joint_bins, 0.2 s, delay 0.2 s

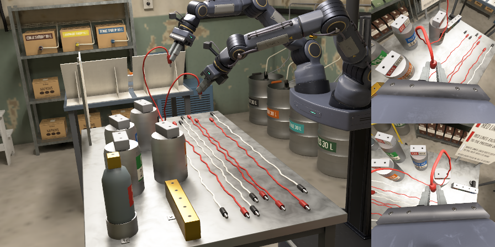R joints -11 46 8 49 -33 56 0, 727 -130 1191, 58 7 -81, 30 -94 13, 16. L joints 15 45 30 72 -9 39 -49, 670 102 1099, 44 -56 -70, -79 -62 0, 15. Torso joints 580. Base. Camera 1079 1523 1447, -22 -93 -31, -97 25 -7

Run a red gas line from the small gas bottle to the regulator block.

128 127 128 129 128 128 128 1 128 128 128 129 128 128 128 1 128 169 133 144
